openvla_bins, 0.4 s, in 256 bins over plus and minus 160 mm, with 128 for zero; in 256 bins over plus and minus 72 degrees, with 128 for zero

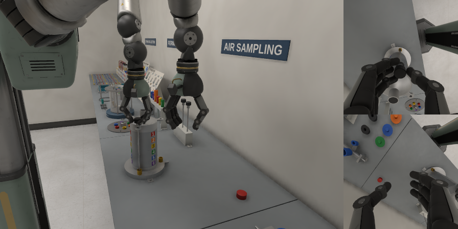R 41 24 653, -1 95 32, -91 -14 39, 42, tips 0 -31 145, 23 29 147, 0 29 147, -23 28 146. L -125 16 806, -2 95 32, -100 -2 0, 27, tips 0 22 145, 23 -11 144, 0 -23 147, -23 -12 144. Base. Camera 527, 2 -95 -32

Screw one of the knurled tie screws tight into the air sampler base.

128 128 128 128 128 128 85 128 128 128 128 128 128 128 128 128 128 128 128 128 128 129 128 123 126 70 128 129 128 128 120 130 128 129 128 128 121 130 128 128 128
